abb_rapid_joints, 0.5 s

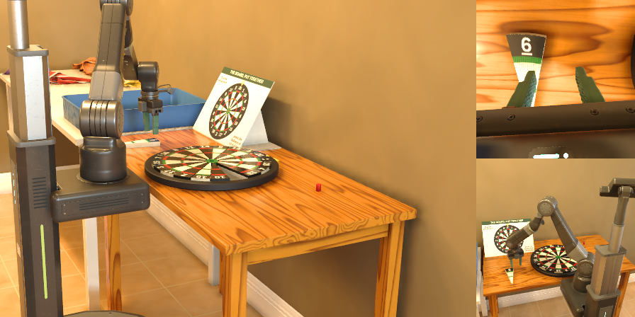R joints -60 44 87 -2 49 52, 376 402 75, 2 -1 -100, 15 -99 1, 54. Torso joints 446. Base. Camera -535 -2010 700, 45 85 -28, 88 -47 2
MoveAbsJ [-60.1,43.7,87.0,-1.8,48.9,52.5], vmax, fine, tool0;
g_MoveTo 54.1;
Set_torso [446.1];
Set_base [0.0,0.0,0.0];

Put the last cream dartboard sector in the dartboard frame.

MoveAbsJ [-65.0,48.2,82.6,-0.1,49.2,64.8], vmax, fine, tool0;
Set_base [-0.2,0.0,0.0];
